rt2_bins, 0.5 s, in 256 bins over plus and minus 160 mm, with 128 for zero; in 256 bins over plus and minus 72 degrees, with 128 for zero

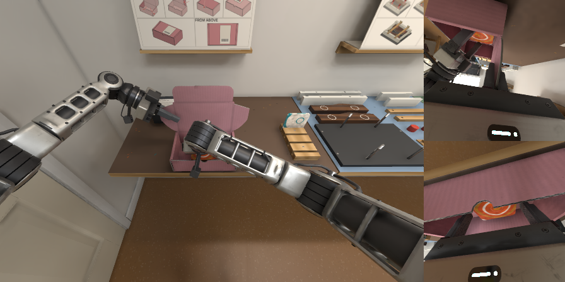R 490 28 31, 50 1 -86, -1 100 0, 104. L 555 124 133, 1 -82 -57, 100 1 1, 3. Base. Head 0 47. Camera 120 0 480, 68 0 -73, 0 -100 0

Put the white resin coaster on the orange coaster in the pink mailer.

0 122 128 156 128 128 128 14 128 128 128 128 128 128 255 128 128 128 128 128
